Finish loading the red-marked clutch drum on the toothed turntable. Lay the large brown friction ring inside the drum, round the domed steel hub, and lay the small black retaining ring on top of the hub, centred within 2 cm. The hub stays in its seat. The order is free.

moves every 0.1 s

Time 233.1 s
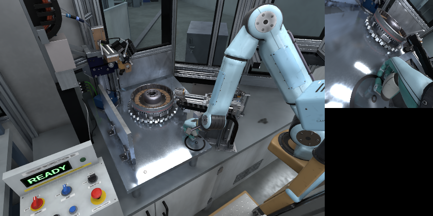C539 R532682414499600503451497587000t518535606i520554607m506544565r490541559l479540554e578544412

R500488499t500505498i500496498m500500499r499501498l500501499
R500485499
R500483499i500495498m500500498r500501498l500501498
R501481500
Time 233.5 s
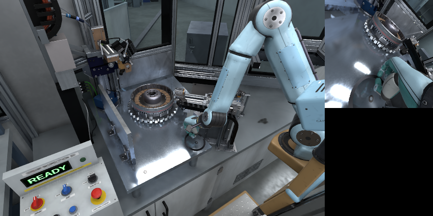C539 R532678414499600503451497587000t517535607i519553607m506544564r490542557l478542552e582541409

R501481499
R501485499
hold
hold
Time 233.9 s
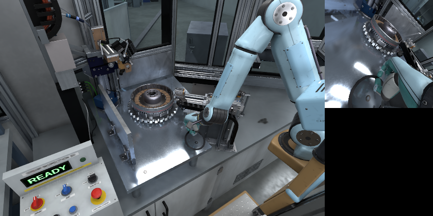C539 R532674414499600503451497587000t517534608i519552607m506544563r490543557l478542551e586537406

Ri501498499m500501499r500501499
hold
hold
R494501496t501507496
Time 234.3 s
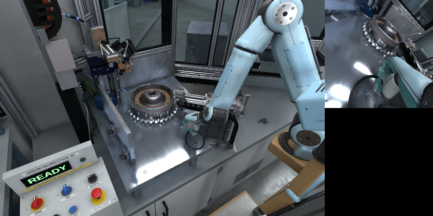C539 R532673414499600503451497587000t517534607i520553607m506545562r490543556l478542551e586537406

R486503492
R478507487t500504498i500496499
R474510484
R473513484
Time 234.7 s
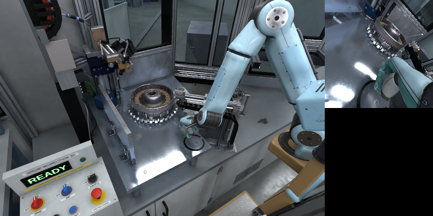C539 R525676410499600503451497587000t518539605i520550607m506545562r490543556l478542551e581540406

R481510488t500503499i500496498
R490505493
hold
Ri501497499
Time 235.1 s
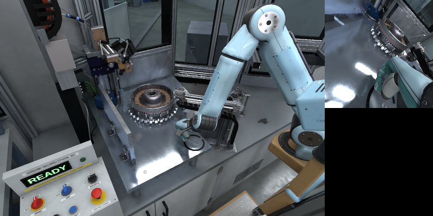C539 R521678408499600503451497587000t517539605i519550607m506545562r490543556l478542551e576543406

Rt500502500i500499500m500499502r500499501l501500501
Rt500501500m500500502
Rt500498500i499504500m500499505r500498504l501498502
Rt500493501i498511501m500499507l500499502
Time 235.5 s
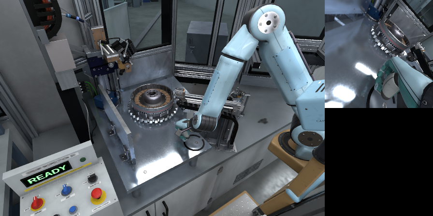C539 R521678408499600503451497587000t517538606i519551607m506545565r490542558l479541552e576543406

Rt500491501i498513500m500497506r500498507l500499505
Ri499510500m500500506l500499504
Rm500501504r500500504l500499502
Rt500499500r500500502l500500502
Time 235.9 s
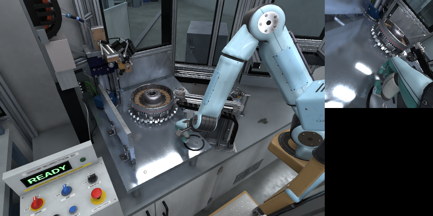C539 R521678408499600503451497587010t517529607i518565608m507544573r490540565l478539557e576543406

hold
Rr500500501
Rl500500501
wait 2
R508494494499503499500l501499501
R516489488498505499500
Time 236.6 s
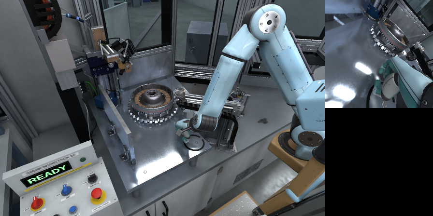C539 R522677407499600502452498588011t517529607i518565608m507544574r490540566l479539560e577543406

R527486478496509498500
R535488472495511498500
R536492469495511498500
R535496471495510498500
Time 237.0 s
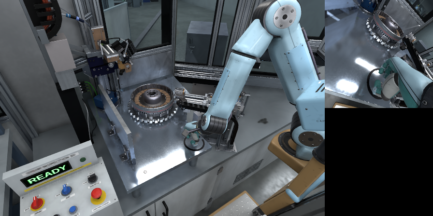C539 R533674398501600497463503593011t517529607i518565608m507544574r490540566l479539560e582538400

R529498476496508498500
R522498482497507498500
R514499488
R507499494
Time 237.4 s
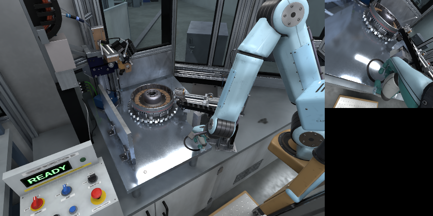C539 R540674392502600494469506595011t517529607i518565608m507544574r490540566l479539560e583536397

hold
hold
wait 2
Rt501497504i499504506m499500504
Rt501487513i500517515m499505523
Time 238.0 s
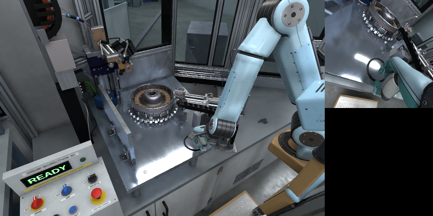C539 R540674392502600494470507595014t518527610i517568612m506544577r490540566l479539560e583535396

Rt501473517i500529516m498528544
Rt499468512i503533508m497551543
Rt499473503i505519502m499551524
Rt497486499i506507500m503535506
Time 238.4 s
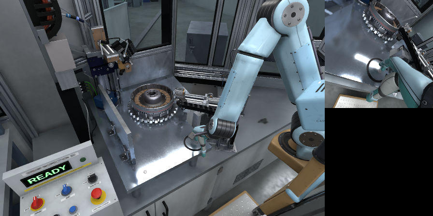C539 R540674392502600494470507595094t517491624i521604625m504596626r490540566l479539560e583535396

Rt498494498i504503499m503516500
hold
hold
Rt499506501i500499500m500497500
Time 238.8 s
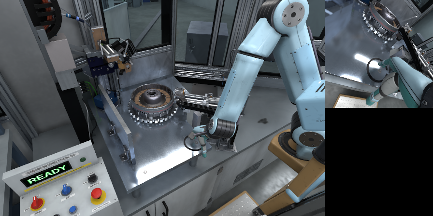C539 R540674392502600494470507595096t515488623i523602625m506606625r490540566l479539560e583535396

R501499499499500500500t499509502i500496500m500494500
Rt500512501i500494500m500491500
R500500499t500510501i501494499m500490500
Rt500507500m500489500
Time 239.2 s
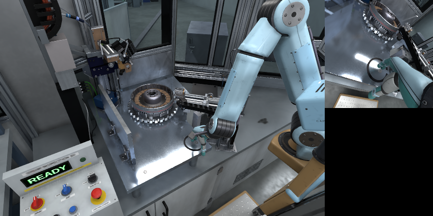C539 R540674392502600493470508595076t515503626i524592626m506595625r490540566l479539560e584535397

R500501500i500495499m500489500
Rt500502498i500493499m500489500
Rt500506500i500491500m500490500
R501500499t500509500i500490500m500490500
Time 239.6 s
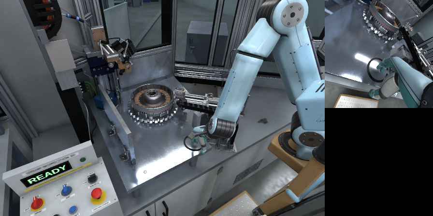C539 R540674392502600493470508595060t515508625i524583625m506581625r490540566l479539560e583536397

R501501499t500510500i500489500m500489500
Rt500510500i500489500m500489500
Rt500510500i500489500m500495500
R501500500t500510500i500495500m500496500
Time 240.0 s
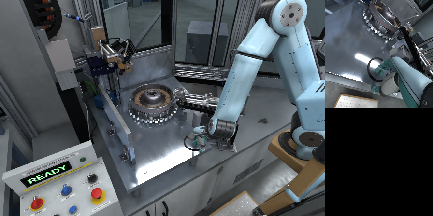C539 R540675392502600493470508595037t515519625i524571626m506570625r490540566l479539560e583536397

Rt500500499i500499500
R501501500t500504499i500497499m500495499r500500499l500500499
Rt500501500i500498500m500499500r499500500l500501500
R500501499t500504500r499500500
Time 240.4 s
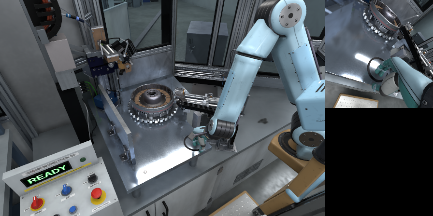C539 R540675392502600493470508595028t515524624i524567625m506566625r490540566l479539559e582536397

Rt500501500m501500500r500500501
Rt500506499i500497499m500497499r500500498l500500498
R501500500t500501500i500499500m500501500r501500500l500499500
R501500500t500502500i500499500m500499500
Rt500499501i500502501m500502501r500500501
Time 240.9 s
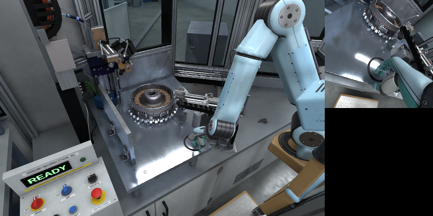C539 R540675392502600493470508595024t515527624i524566625m506566625r491540566l478539560e582537397

Ri500501500m500501500
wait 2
R500503499500500501500t500504500i500496500m500496500
R500506499t500505499i500498500m500498500
R501507499t500502500
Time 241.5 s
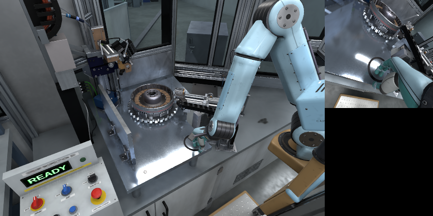C539 R540676392502600493470507595020t515530624i524564625m506565625r490540566l478539560e581537398

R501506498i500499500
R502503496501500500500t500504499i500497499m500498499r500500499l501501499
R502501494t500501500i500499500m500499500r500501500l501500500
R504500490t500502499r500501500
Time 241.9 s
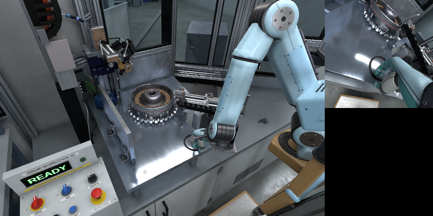C539 R540678391502600493470507595017t515532624i524563625m506564625r490540566l479539559e579539397

R505500487t500505499i499498500m500498500r500500498l500500498
R506500483t500499500i500499500m500499500r500499500l500501500
R507500481t500497501i500500501l500500501
R507499481i501501500r500500501l500500501
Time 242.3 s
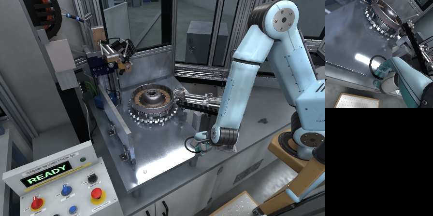C539 R542678386502600494470506595016t515532624i524562625m506563625r490540566l479539559e577539395

R506500482i500501500
R505501485
R504503489
R503504492
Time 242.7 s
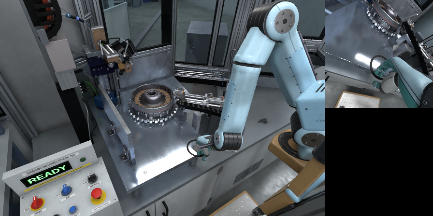C539 R543678381502600494470506595018t515531624i524563625m506563625r490540566l479539559e576539393

R502505494
R502504497
R501503498
hold
